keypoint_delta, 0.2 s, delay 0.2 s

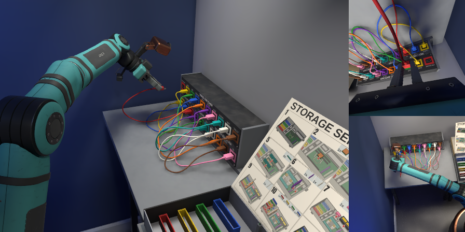R -54 471 1103, 69 71 11, -17 1 99, 19. Camera 641, 1 48 88, 100 -2 0

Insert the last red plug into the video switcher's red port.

R545523561493499555491498515
